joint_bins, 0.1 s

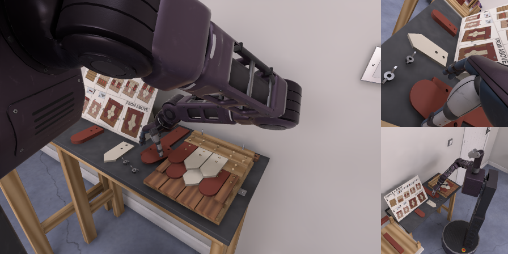R joints 52 50 -89 111 47 -37 13, 404 -76 52, 0 0 -100, 52 85 0, 80, tips 13 -7 104, 20 85 105, 5 86 106, -9 34 55, -18 33 50. Torso joints 767. Base. Camera -153 -272 475, 86 11 -50, 16 -98 6

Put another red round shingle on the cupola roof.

122 130 132 128 122 134 134 212 128 128 128 128 128 128 128 128 128 128 128 128 128 128 128 128 128 128 128
